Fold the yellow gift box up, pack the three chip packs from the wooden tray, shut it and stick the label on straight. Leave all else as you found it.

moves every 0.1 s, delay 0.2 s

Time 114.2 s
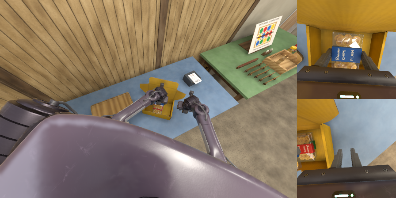C561 R565689332506598520596500473022e569618234 L522691349506598520596500472077e452619279

L499537499500500500500
L500525499500500500515
L499513498
hold
L499499499
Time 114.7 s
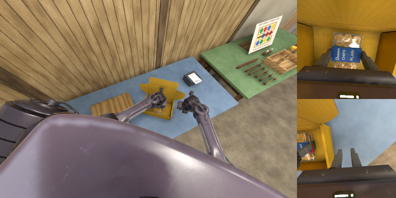C561 R565689332506598520596500473022e569618233 L522706349505598520596501472077e455618282

hold
hold
hold
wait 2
L498479499500500500496
L494460500499500500481
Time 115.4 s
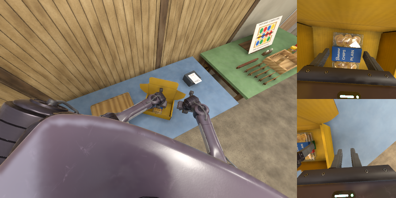C561 R565689332506598520596500473022e569618234 L522707349505598520596501472092e456618283

L481462503498500500500
L469475506498500501462
L464487508497499501500
L463495509496500501472
L465499511496500501500
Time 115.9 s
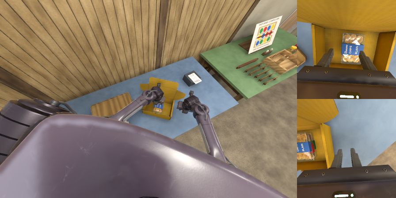C561 R565689332505598520596500473022e569618234 L515692351505598518596500472063e449619278

L468502513496500501488e499498508
L474513514494500502500e505496518
L481524513492500503500
L493530510492500502500
L501528508494500502500
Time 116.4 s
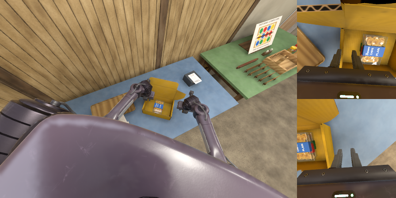C561 R565689333506598520596500473022e569618234 L497694358503600509596500473028e448619279

L502516504
hold
hold
L499499498500500500491
L500499498
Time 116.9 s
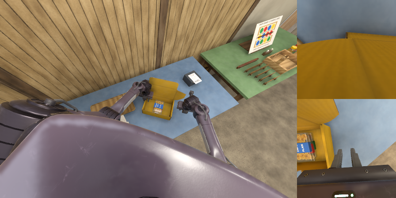C561 R565689332506598520596500473022e569618233 L495705361500600500596500472028e454615289

hold
hold
hold
hold
L499499499500500500491
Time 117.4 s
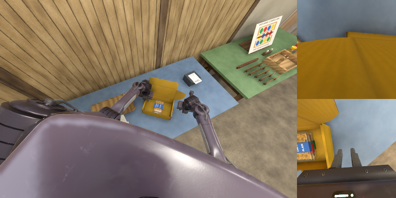C561 R565689332506598520596500473022e569618233 L495705361500600500596500472019e454615289

hold
L500499499
L500499499500500500490
L500498499
hold
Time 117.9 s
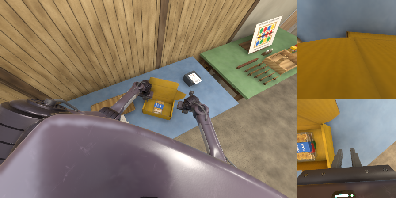C561 R565689332506598520596500473022e569618233 L495705361500600500596500472010e454615289

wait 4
L500498499
hold
hold
hold
B500498502
B502493508
B504486516
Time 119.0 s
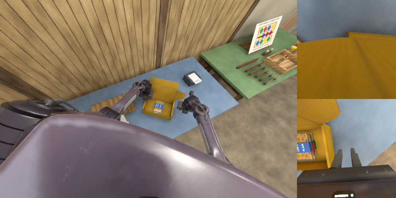C561 R565689332506598520596500473022e569618233 L495705361500600500596500472009e454615289

B506478524
B507471532
B509464540
L501498498 B511458547
B514452554
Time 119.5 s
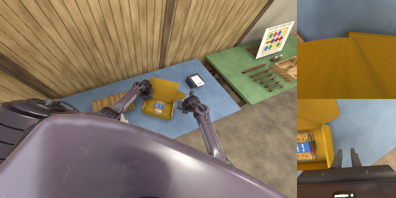C561 R566689332506598520596500473022e568618232 L496705361500600500596500472009e454615290

B515448559
B517444564
B518441568
B519438571
B519436573
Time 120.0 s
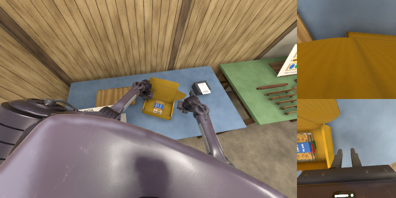C561 R565689333506598520596500473022e566618233 L496705361500600500596500472009e453615291

B519435574
B520435575
B520436574
B519437572
B518439569
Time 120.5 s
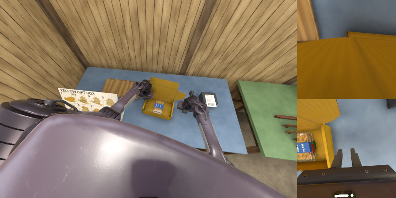C561 R565689333506598520596500473022e565618233 L495705361500600500596500472009e452615292

B517442566
B516446562
L499499499 B514451556
B512456550
B510462543
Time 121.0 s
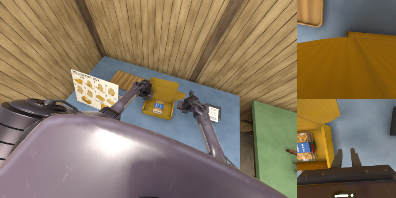C561 R565689333505598520596500473022e566618233 L495705361500600500596500472009e452615291

B509468536
B507475528
B504482521
B502490512
hold
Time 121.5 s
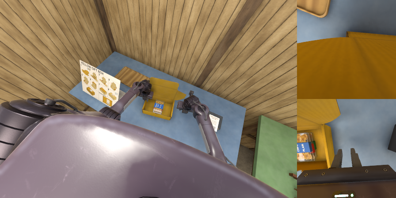C561 R564689332505598520596500473022e567618233 L495705361500600500596500472009e453615290

hold
hold
hold
hold
hold
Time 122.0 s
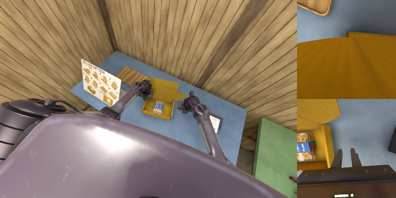C561 R565689332506598520596500473022e569618233 L496705361500600500596500472009e455615289

hold
hold
hold
R502495493504495502505 L502499496500502500500
R504491487507490504509 L505499494500504500500
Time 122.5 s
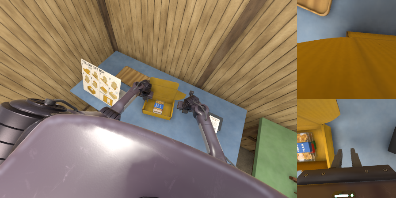C561 R565689332506598520596500473022e569618233 L495705361500600500596500472009e454615289

R505490484509489505500 L506498492500504500500
R505490485509489505514 L506498492500504500500
R505491485509489504500 L506498493500505500500
R504491486509489504505 L506499494500505500500
R505491486509488504500 L506499494500504500500
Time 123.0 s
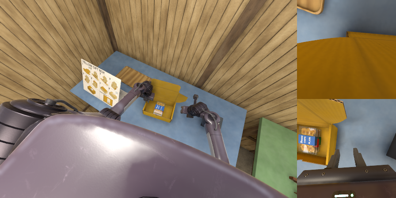C561 R567685326494594533599510491036e569619222 L498705358500600500594500466009e454616288

R504491487509488504505 L506499493500504500500
R504492486509489504500 L506499493500505500500
R504493485509489503504 L506499493500505500500
R505492485510489503500 L506499493500504500500
R504493486510489504505 L506499492500504500500
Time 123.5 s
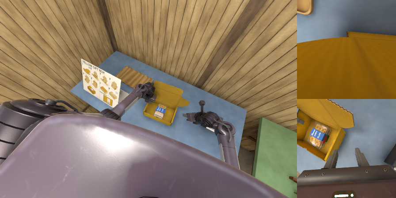C561 R569680319479586546598516515050e572619210 L501705355500600500591500458009e454616287

R504493486509489503500 L506499492500504500500
R505494486509489503505 L505499493500504500500
R505494487510488503500 L505499493500505500500
R505495487509488503500 L506499493500505500500
R508496492509489502500 L506499493500504500500
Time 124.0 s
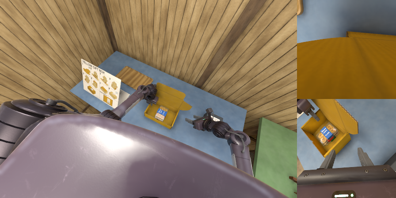C561 R572677311463575555591517538060e577616202 L505705352500600500588500452009e455617286

R512496499510489502500 L506498493500504500500
R516496508510488502500 L506499493500505500500
R520495515509488502500 L506499494500505500500
R523495517509489502500 L506499494500504500500
R523495518510489502500e528486539 L505499493500504500500
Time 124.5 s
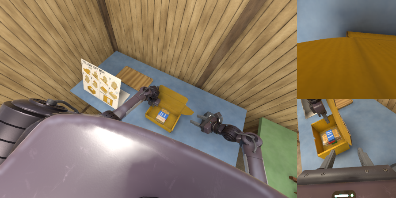C561 R579675312447563557579511560060e585613205 L509705348500600500583500444009e455617286

R517496518510487502500e531480546 L503499495
R511496518509486501500e528476551
R497497516506490500500e513485538
R483498513503495499500e498497520 L498499499
R479499507501498500500e494502509
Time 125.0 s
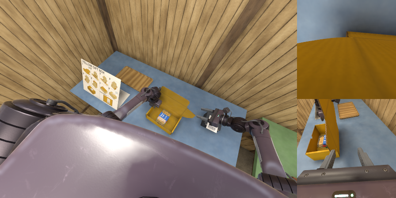C561 R588673322432551553562501578060e600604226 L511705346499600500580500440009e455617285

R486498504501499500500e496502507
R494499501
R498499501
hold
hold
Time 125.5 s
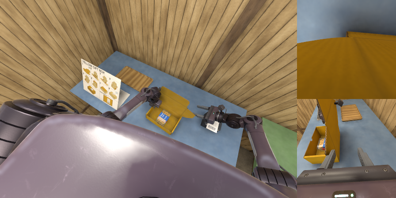C561 R582673325430550552559500580060e599604231 L511705346500600500580500441009e455617284

hold
hold
R497498498 L498499500
L497499500
R497499499
hold
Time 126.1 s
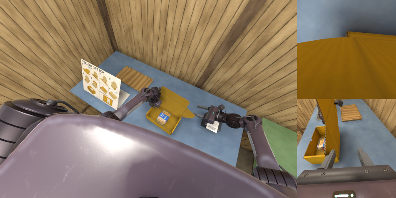C561 R582673325430550552559500580060e599605231 L511705346500600500580500440009e455617284

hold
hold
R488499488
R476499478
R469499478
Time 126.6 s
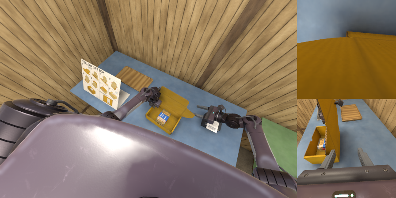C561 R581673325430550552560500580060e598605230 L510705346500600500580500440009e455617284

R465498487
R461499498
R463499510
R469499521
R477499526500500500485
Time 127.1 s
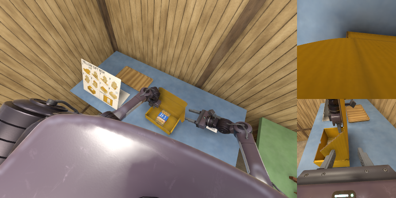C561 R564673319430550551559500580060e593610217 L510705347500600500580500440010e454617285

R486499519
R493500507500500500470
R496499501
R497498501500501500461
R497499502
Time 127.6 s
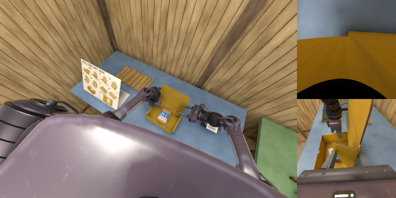C561 R556673327430550551559500581047e588612223 L510705346500600500581500441010e455617284

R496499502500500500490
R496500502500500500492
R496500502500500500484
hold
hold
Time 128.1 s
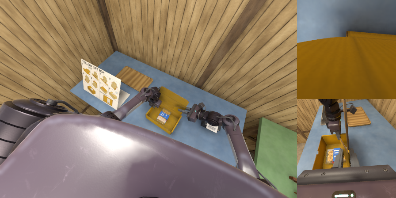C561 R554673328430550551559501581016e588613224 L510705346499600500580501441009e455617284

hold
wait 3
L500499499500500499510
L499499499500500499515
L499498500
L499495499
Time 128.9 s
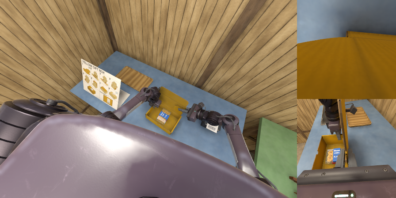C561 R554672328430550551559500581008e588613225 L510705346500600500580500440009e455617284

L497479496503500498500
L492464493504499496492
L485462498503499494500
L479467507502500492482
L474473519501500490500
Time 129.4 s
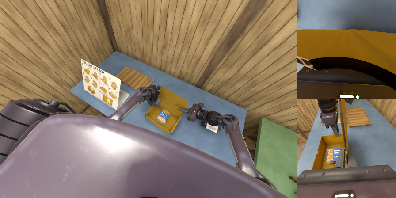C561 R554672328430550551559500581008e588613225 L508694345504600504580499441024e451619278

L473477528499499489476
L485480535499499490500
L500482539500499492500
L509485539500500494500
L514487534500500495500
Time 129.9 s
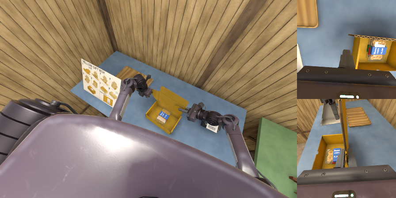C561 R554672329430550551559501581008e588613225 L499681359523597505579484441000e457620275

L525491520500499497500
L532494502
L513496478502500500500
L496498455504500500500
L499500445506499500500
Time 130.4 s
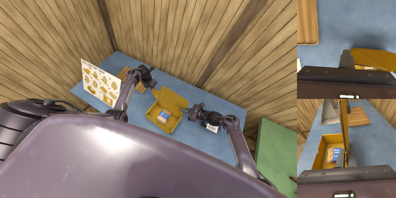C561 R556672328430550551560500580008e588613224 L509675370528596505579480442000e463615287

L509498449509499501500
L514498457508500501500
R497500500502500499500 L513500466507500500500
R495500496507501495500 L505504478508499496500
R492501491512501491500 L497509484510499492500e452494489
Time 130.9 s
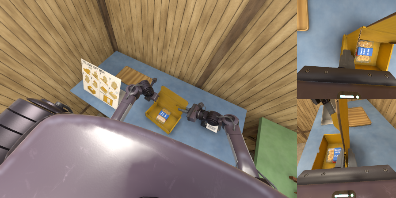C561 R554672329430550551559500581008e588613225 L511675347527595518580489441000e451621264

R490502488514501489500 L493510487512498490500e451491490
R490503487515500489500 L492511489513499490500e459489488
R490505488515500489500 L493512490513499490500e469490486
R491506488515500489500 L494512491512498491500e478491486
R491507488515501489500 L495513492512498491500
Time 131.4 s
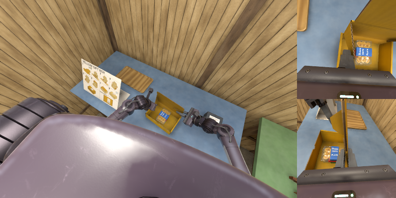C561 R551674324439548563557471577008e585614212 L510680339539584537580490441000e427618257

R492507489513501490500 L492511496513499492500
R495505492508500494500 L479498506510500499500
R497503496504500497500 L467483514506500506500
R497504496505500496500 L466471508504500506500
R495506493508500494500 L472465495502500504500
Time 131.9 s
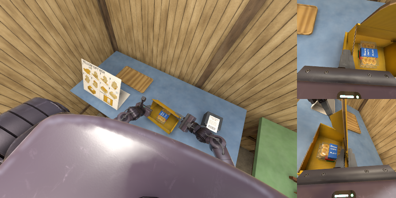C561 R547676319446542573551447568008e580614201 L502683339545571554580494441000e417613251

R495508492510500492500 L482464485
R495508492511500492500 L490465481
R496508492510500493500 L497470482
R496509493510500493500 L503477482
R496509493510500492500 L516488478
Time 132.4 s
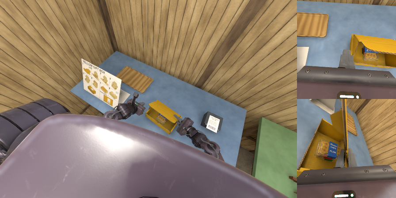C561 R545679316451536580543430558008e578614197 L491665334541572556580500440000e404603246

R497509494510500492500 L528497472
R499506495506500495500 L534501470
L537503469500500501500
L539504470499500501500
L538503472499500501500
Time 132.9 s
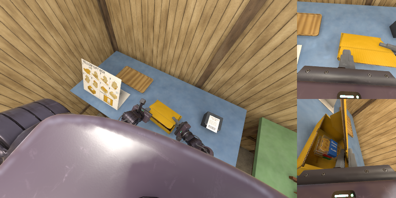C561 R543683314455529584534418546008e575615196 L504661321541572556580500440000e408604240

L535503475499500501500
L530503480499500501500
R500500499 L521502486
L513501491
R500500499
